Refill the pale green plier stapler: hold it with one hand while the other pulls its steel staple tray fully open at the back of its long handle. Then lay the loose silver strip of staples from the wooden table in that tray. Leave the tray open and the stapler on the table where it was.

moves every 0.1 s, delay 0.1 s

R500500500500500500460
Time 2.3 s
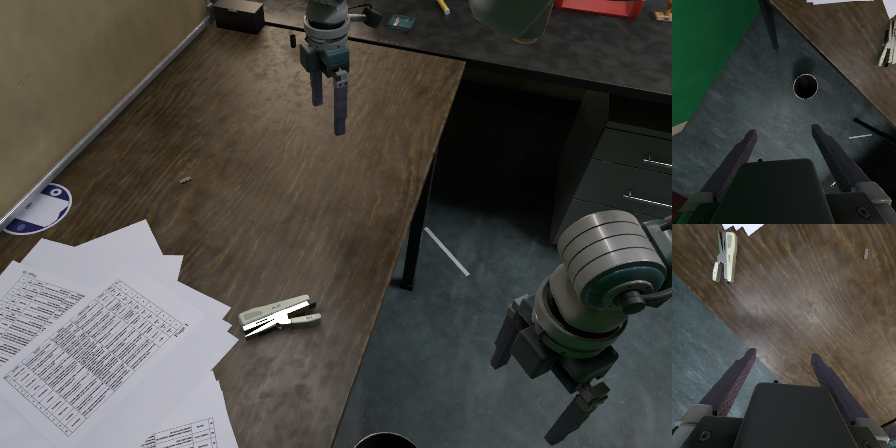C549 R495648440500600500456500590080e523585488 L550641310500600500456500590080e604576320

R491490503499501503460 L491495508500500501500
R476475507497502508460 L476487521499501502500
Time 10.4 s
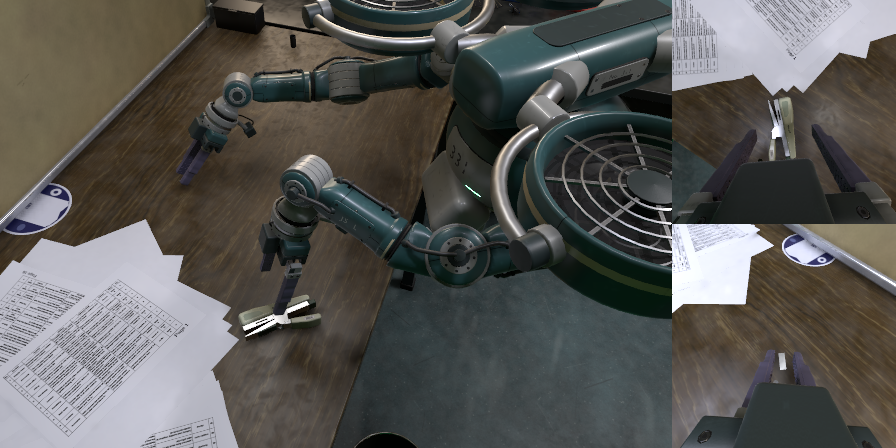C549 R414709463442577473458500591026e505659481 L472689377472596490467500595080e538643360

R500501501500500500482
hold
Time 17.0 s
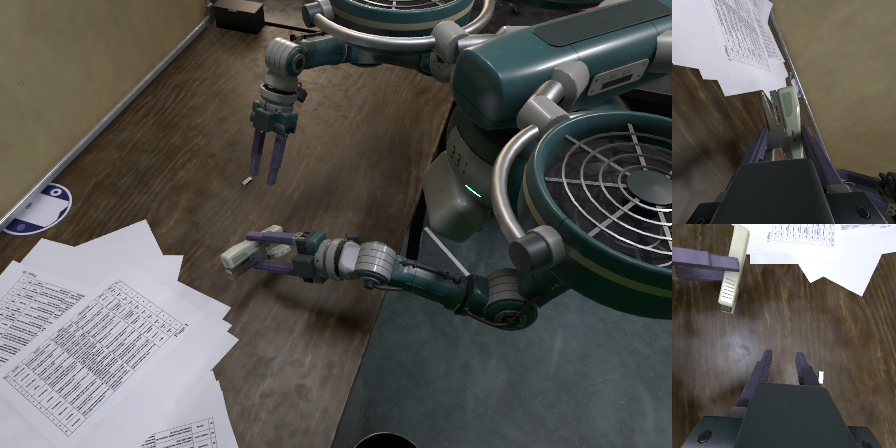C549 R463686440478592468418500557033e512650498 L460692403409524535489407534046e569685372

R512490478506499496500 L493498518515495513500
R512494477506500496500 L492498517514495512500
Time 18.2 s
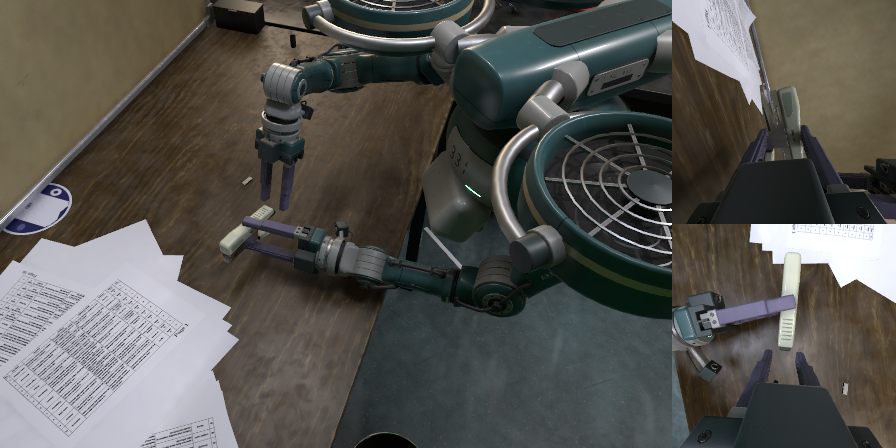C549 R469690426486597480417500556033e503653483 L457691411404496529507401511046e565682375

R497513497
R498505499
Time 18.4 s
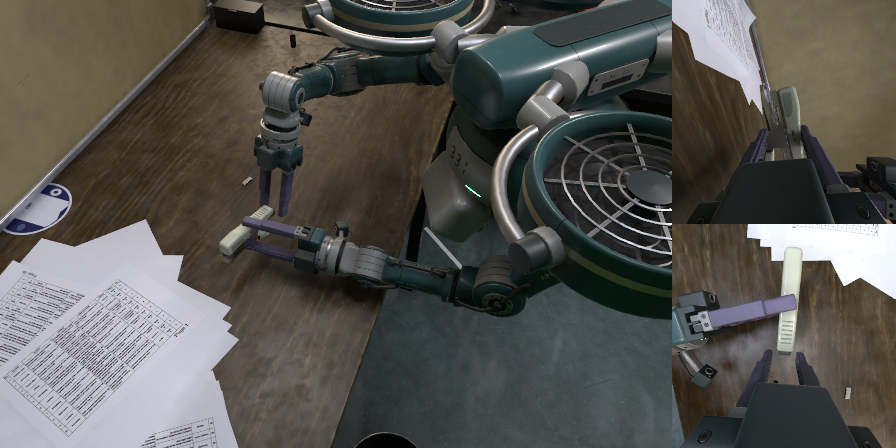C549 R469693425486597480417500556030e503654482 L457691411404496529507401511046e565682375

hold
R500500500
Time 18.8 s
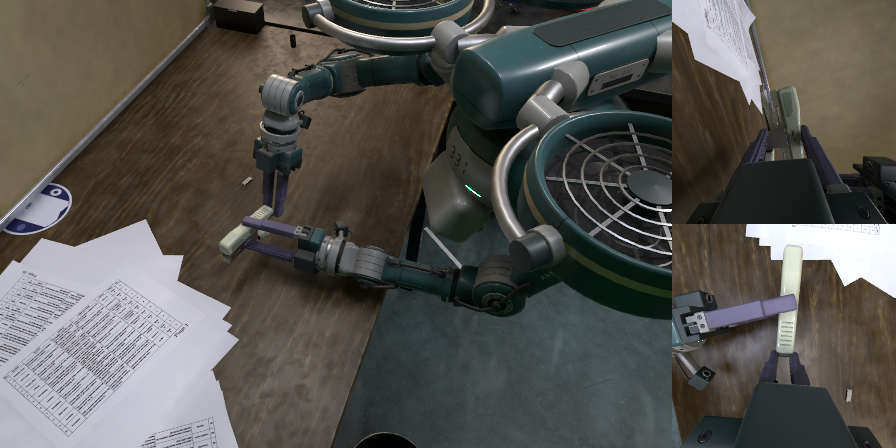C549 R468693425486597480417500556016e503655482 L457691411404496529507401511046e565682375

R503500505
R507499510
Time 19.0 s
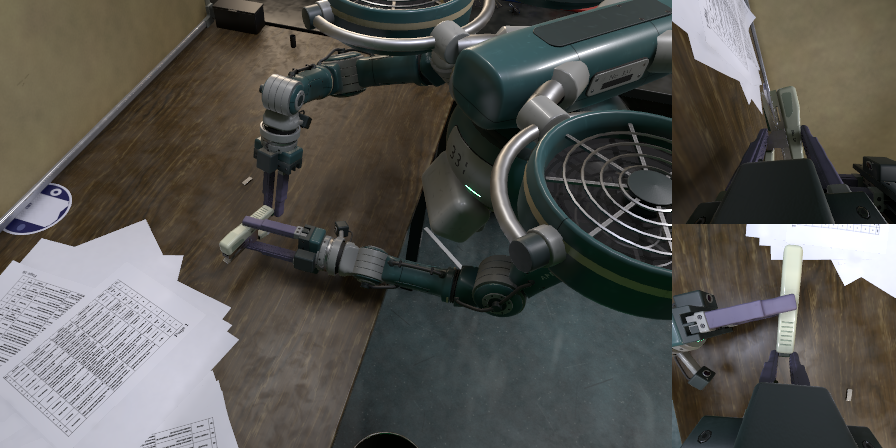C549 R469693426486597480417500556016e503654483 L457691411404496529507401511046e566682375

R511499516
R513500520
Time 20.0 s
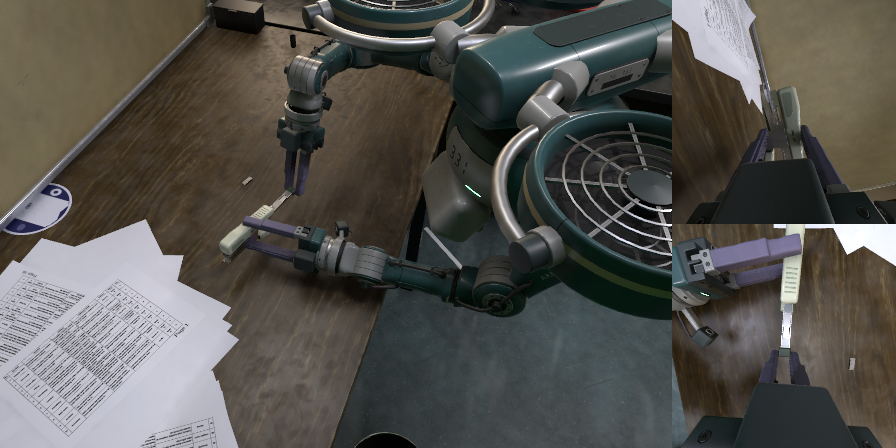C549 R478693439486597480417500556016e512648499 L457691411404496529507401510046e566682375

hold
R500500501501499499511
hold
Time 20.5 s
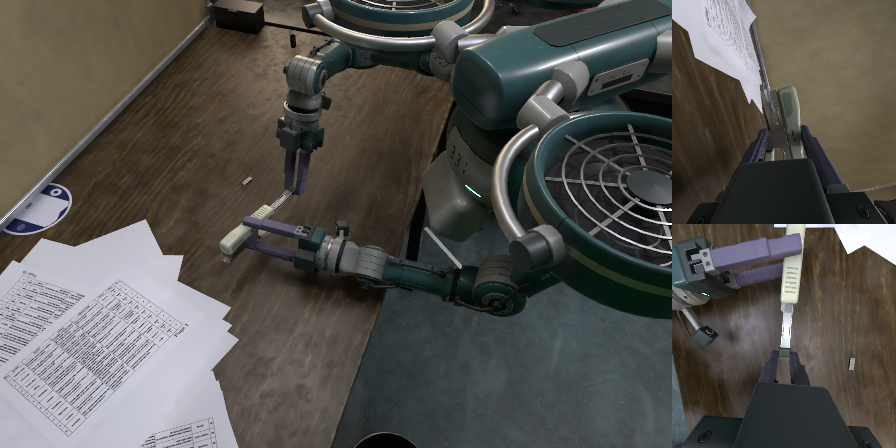C549 R478693439486597480417500556021e512649498 L457691411404496529507401510046e566682375

hold
R500500500
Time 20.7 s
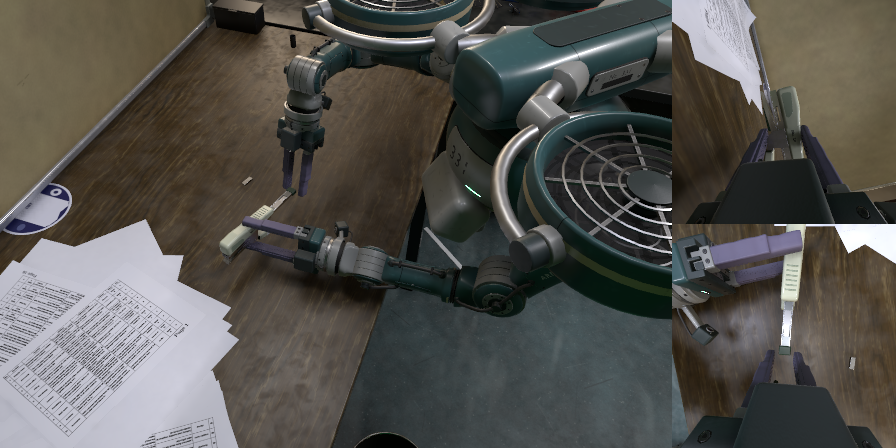C549 R478693440486597480417500556027e512648499 L457691411404496529507401511046e565682375

R503497505
R509494514
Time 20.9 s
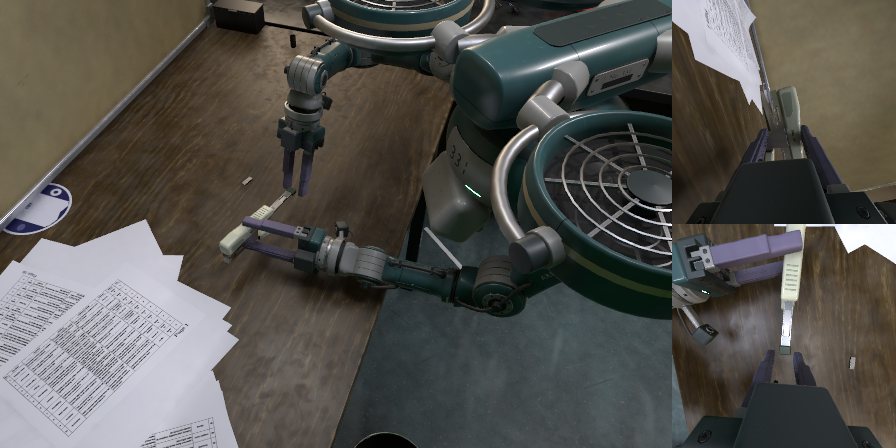C549 R479693440486597480417500556027e513648500 L457691411404496529507401511046e565682375

R502495523502500499500
R482500527505500497500
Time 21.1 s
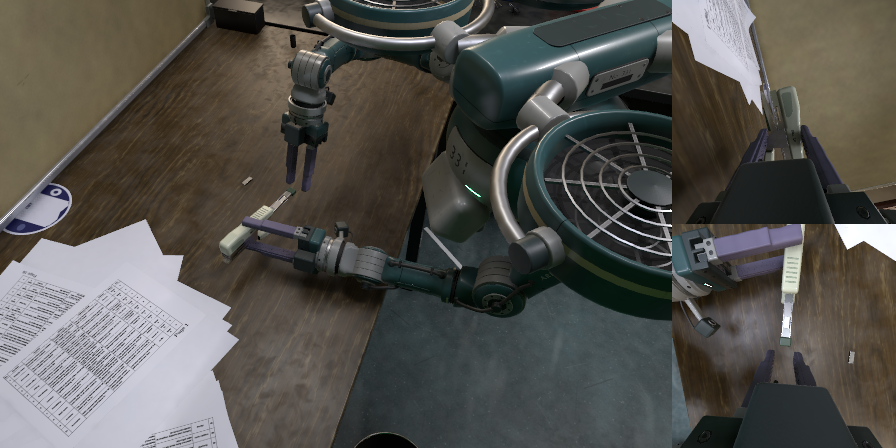C549 R480691445487597481417500556027e515643503 L457691411404496529507401511046e565682375

R463506527506501495500
R457509525507501495500
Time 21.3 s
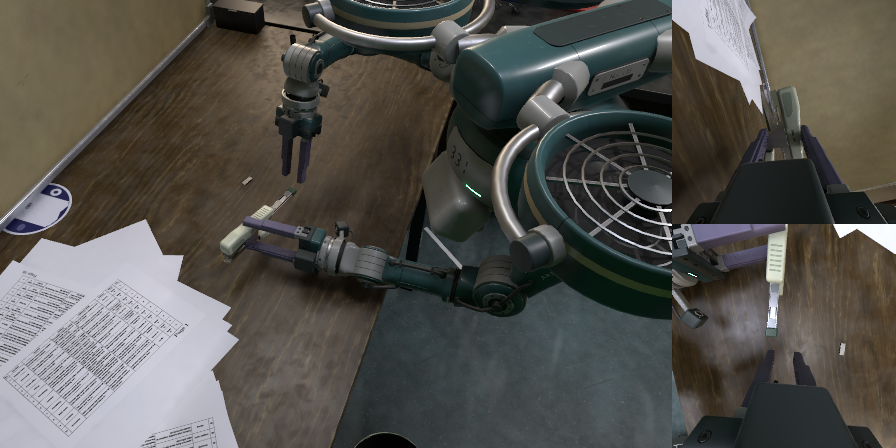C549 R473692450490598485417500556027e513645501 L457691411404496529507401511046e566682375

R457512524508501495500
R458515524508501496500
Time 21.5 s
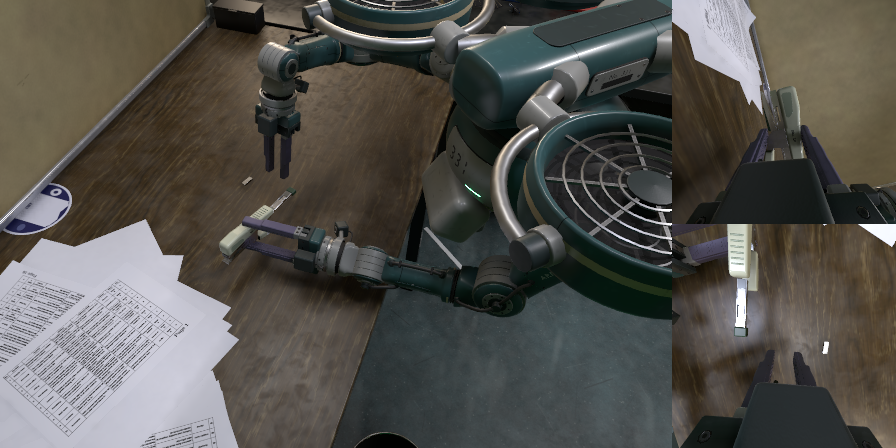C549 R464695455494599489418501557027e509648496 L457691411404496529507401511046e566682375

R461520522508500496500
R466527519508500496500
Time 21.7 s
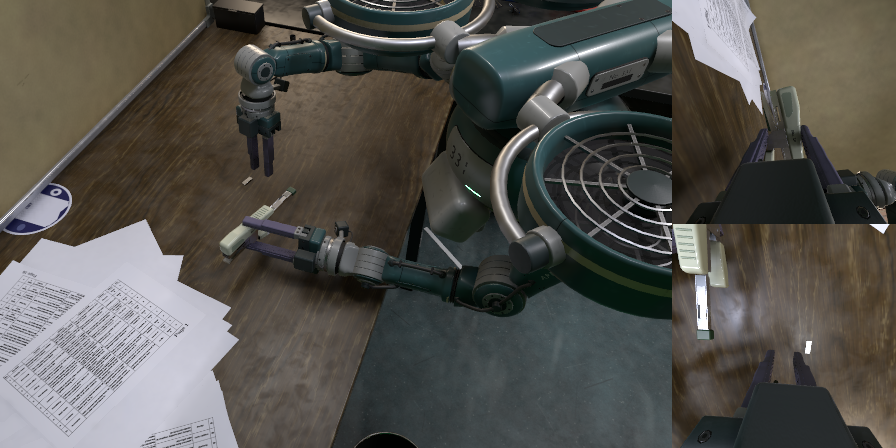C549 R456698460497600494418501557027e505650490 L457691411404496529507401511046e566682375

R475525514506500497500
R487514507504500499500
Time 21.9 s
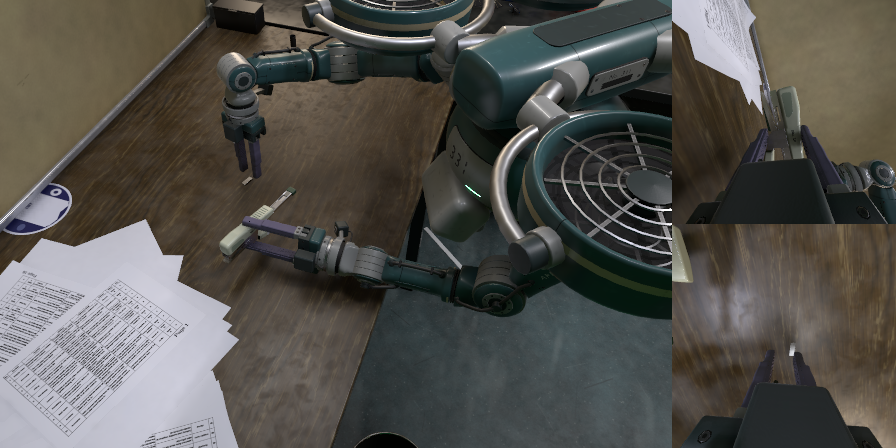C549 R451704462501600498418502557027e502650483 L457691411404496529507401511046e566682375

hold
hold
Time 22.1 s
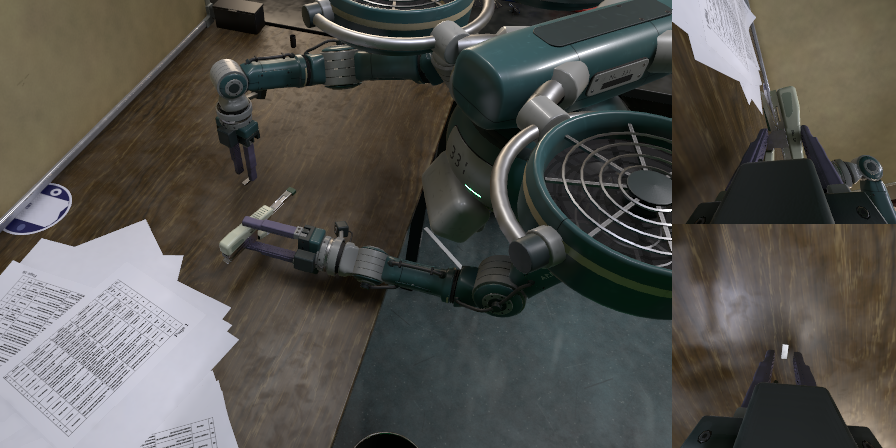C549 R450705463501600499418501557027e501650482 L457691411404496529507401511046e565682375

R499500500
R499502500500501501493
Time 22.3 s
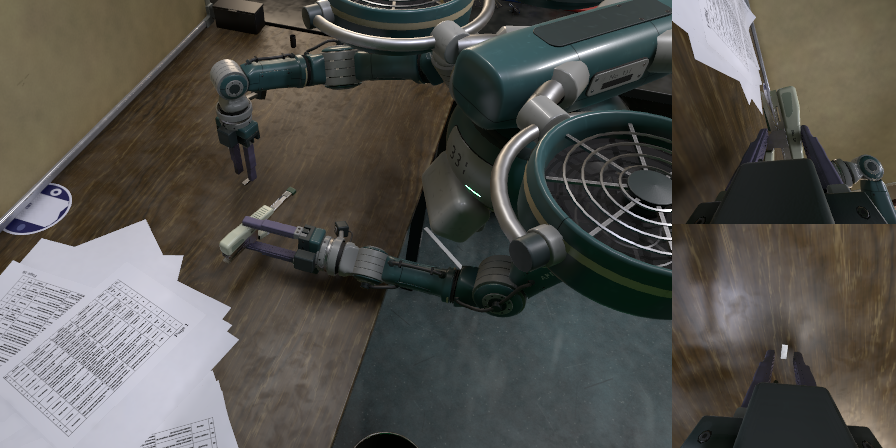C549 R450705463500600500418500557027e501650482 L457691411404496529507401511046e565682375

R500508500500502501500
R501514501500503500500
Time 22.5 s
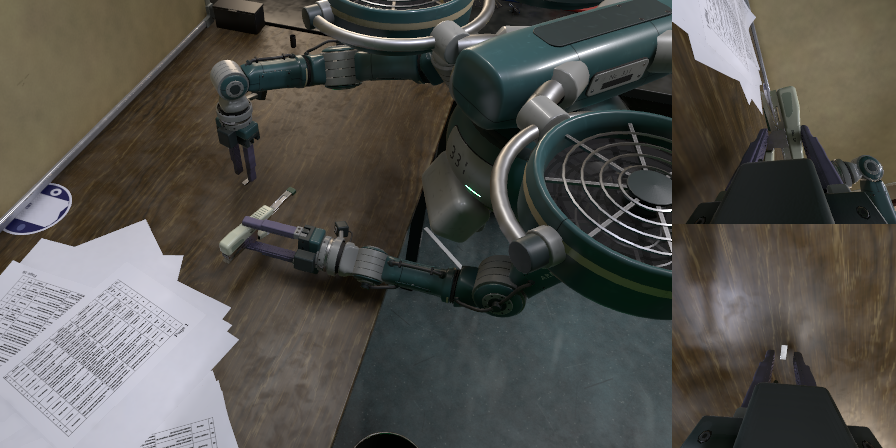C549 R450706463500600500419500558023e502651483 L457691411404496529507401511046e565682375

R501514500
R500508500500501500500
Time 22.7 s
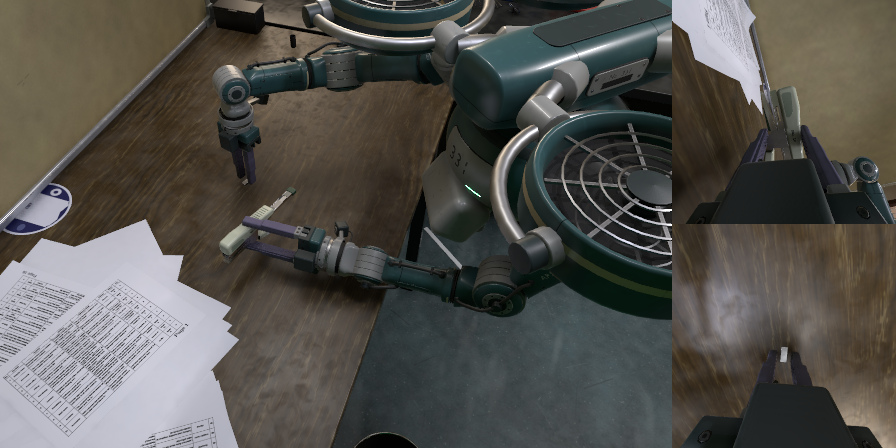C549 R450709463500600500420500560020e502652482 L457691411404496529507401511046e565682375

R499503500
hold
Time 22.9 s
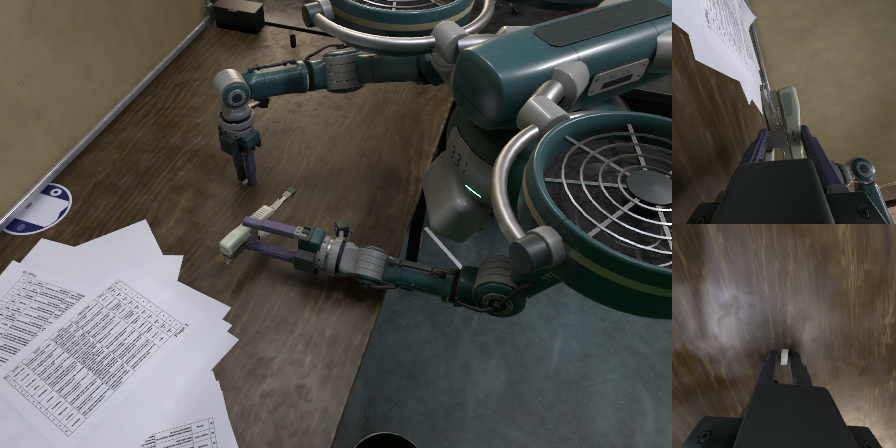C549 R450710463500600500420500560020e502652482 L457691411404496529507401511046e566682375

hold
R500500500500500500488
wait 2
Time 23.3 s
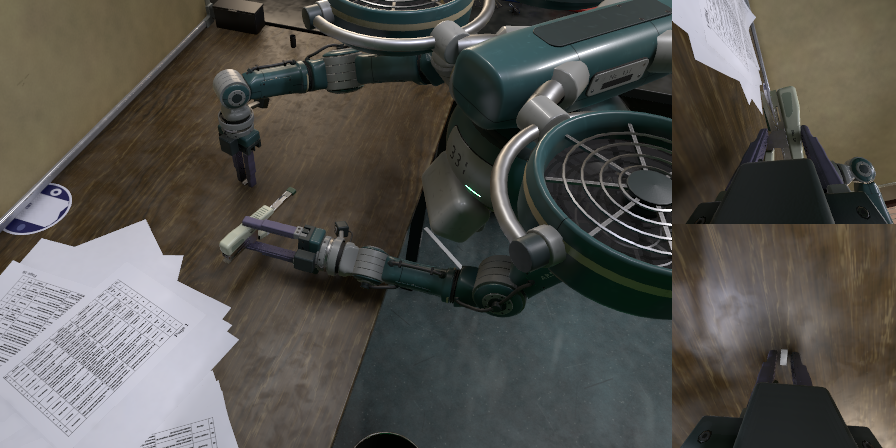C549 R450710463500600500420500560020e502652482 L457691411404496529507401511046e565682375

hold
hold
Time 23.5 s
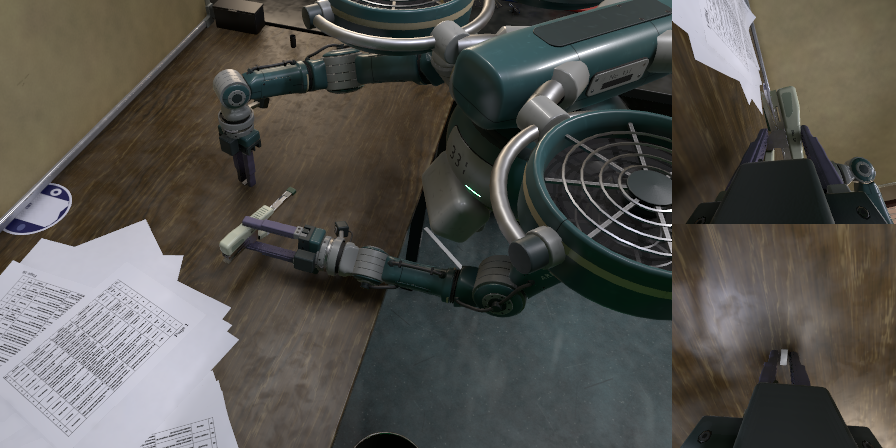C549 R450710463500600500420500560009e502652482 L457691411404496529507401511046e565682375

hold
R500497499
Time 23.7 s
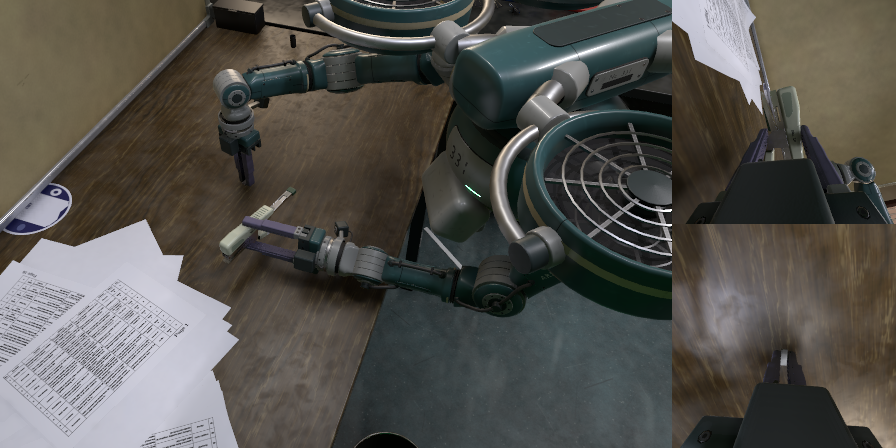C549 R450710463500600500420500560009e502652482 L457691411404496529507401511046e565682375

R503481496
R506464490500499500500
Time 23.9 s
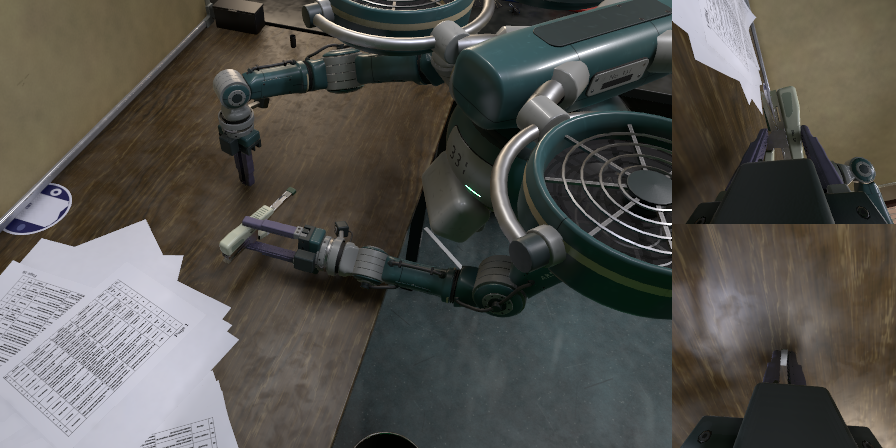C549 R450709463500600500420500560009e502652483 L457691411404496529507401511046e566682375

R511457482
R516459474500499500500e496489500
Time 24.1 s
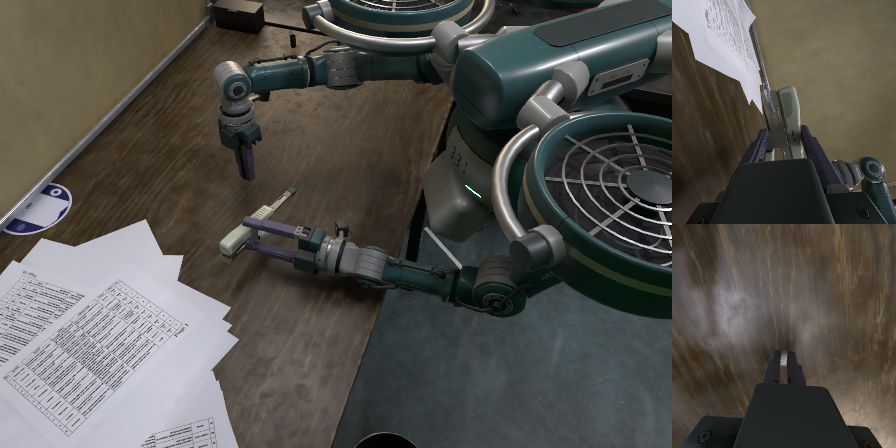C549 R451701461500600500419500559009e501649483 L457691411404496529507401511046e565682375

R522465466500498500500e495485500
R526471462500498499500e493482497
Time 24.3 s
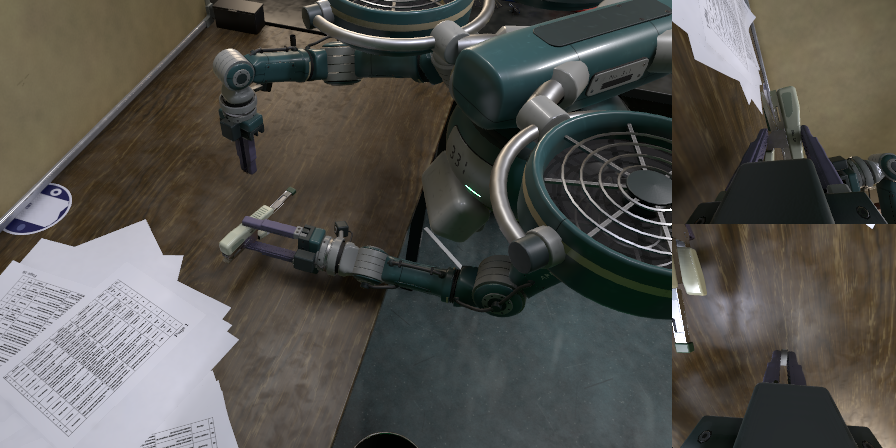C549 R455692455499600500419499559009e501647484 L457691411404496529507401511046e566683375

R528478458e493484493
R529485456500499499500e492486489
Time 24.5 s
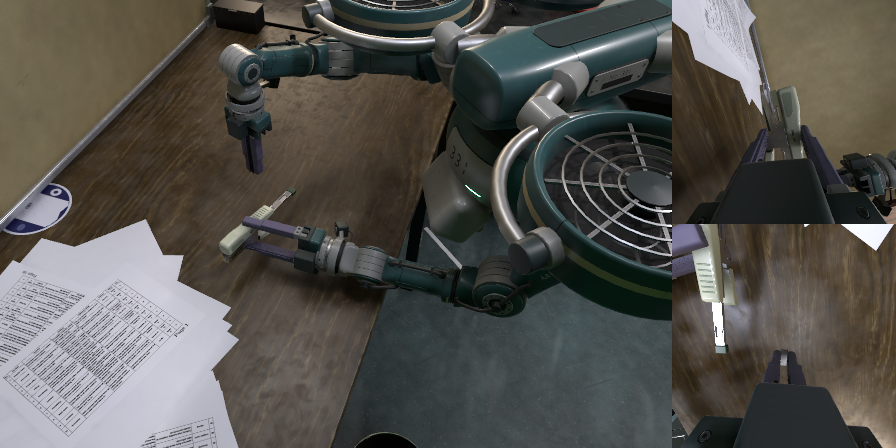C549 R461687447499600500418499557009e499643482 L457691411404496529507401511046e566683375

R528499457500498499500e493489488
R525510463e494496487
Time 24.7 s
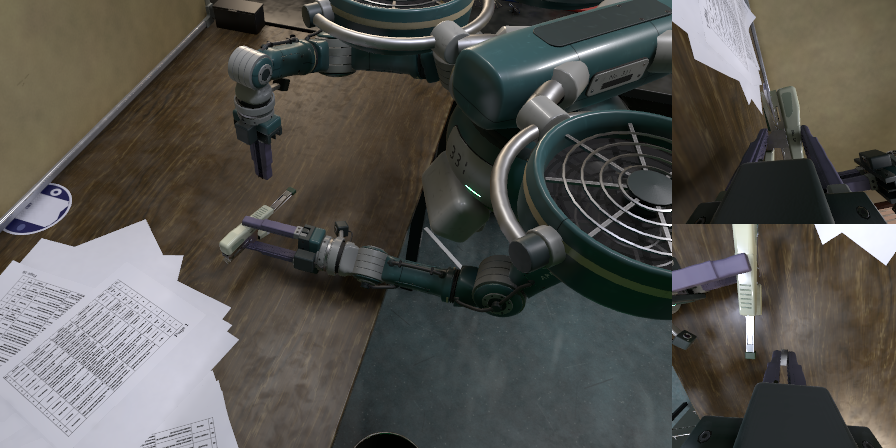C549 R466685438499600501418498557009e498641480 L457691411404496529507401511046e566683375

R516511477e497500492
hold
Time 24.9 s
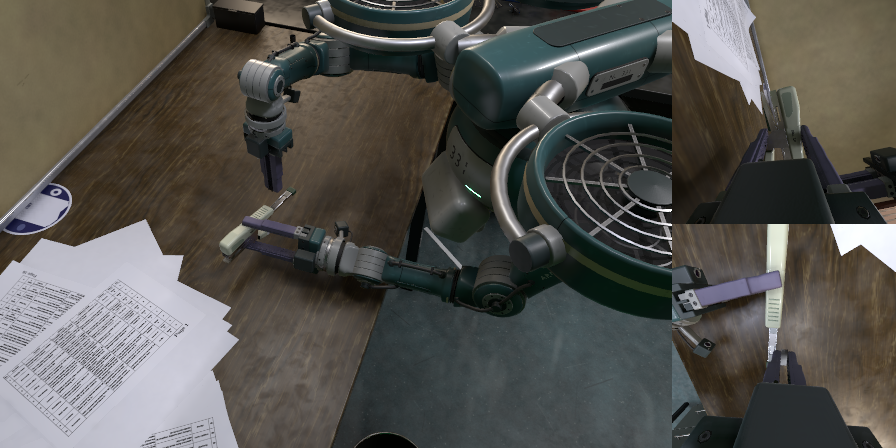C549 R471687431499600501417499556009e497641478 L457691411404496529507401511046e566683375

R500500498
hold
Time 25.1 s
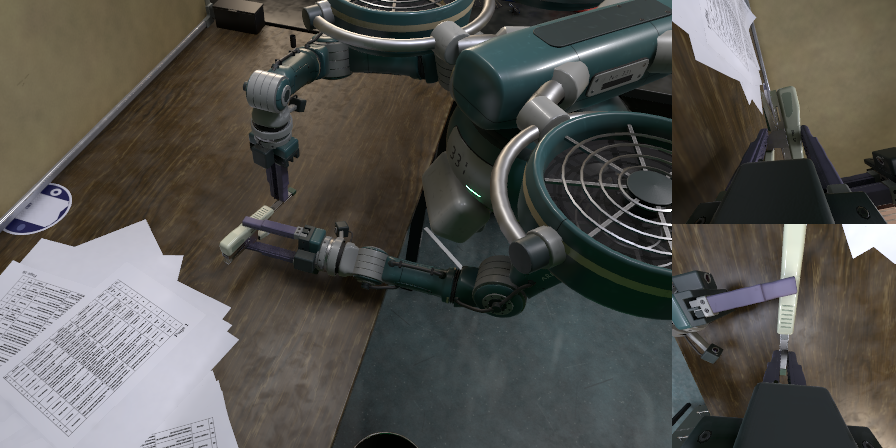C549 R472688430500600501417499556009e497641478 L457691411404496529507401511046e566683375

R500500499
hold
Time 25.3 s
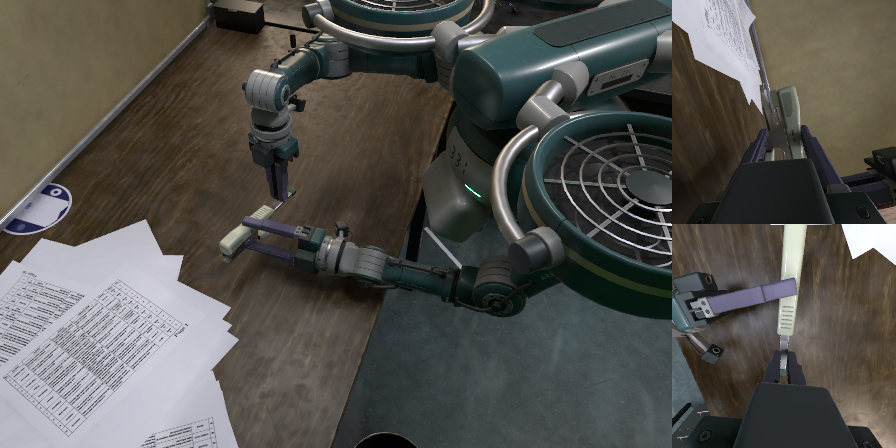C549 R472688430500600501417499556009e497641478 L457691411404496529507401511046e566683375

hold
R500502500
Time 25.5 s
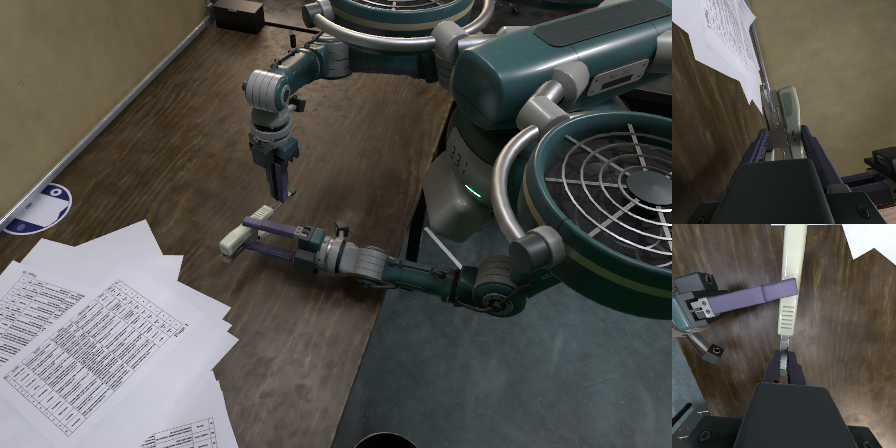C549 R472688430500600501417500556009e497641478 L457691411404496529507401511046e566683375

R500505499
R500506499
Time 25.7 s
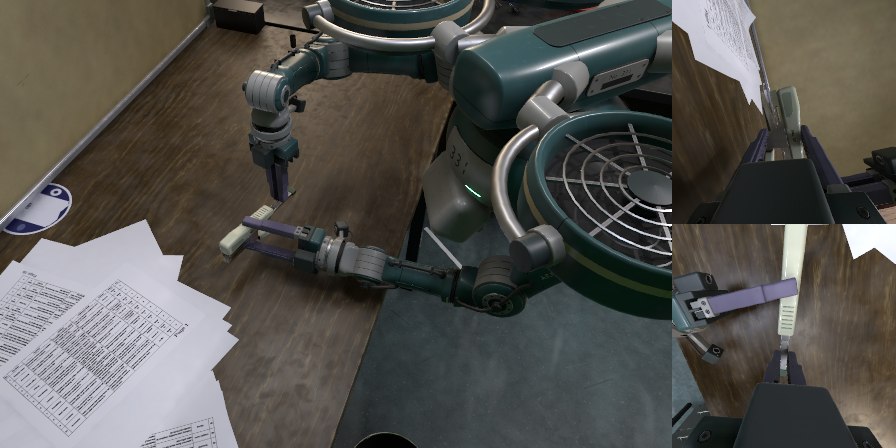C549 R472689430500600501417500556009e497641478 L457691411404496529507401511046e566682375

R499504500
R499503501
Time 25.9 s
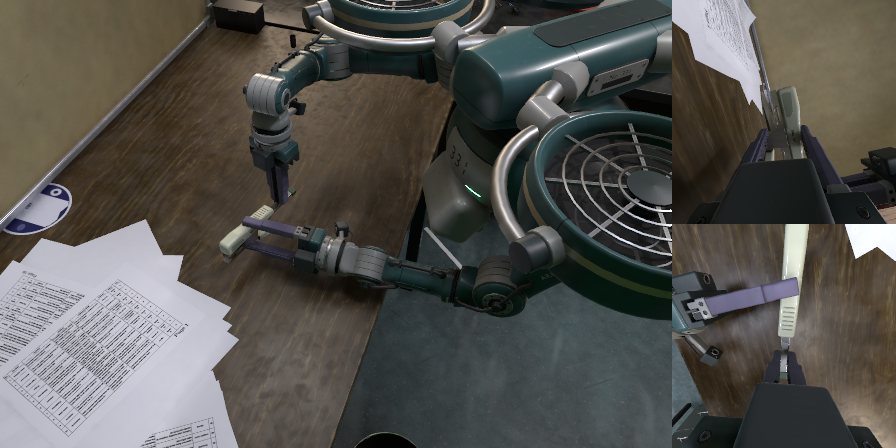C549 R472690430500600501417500556009e497642478 L457691411404496529507401511046e566682375

R499502501
hold
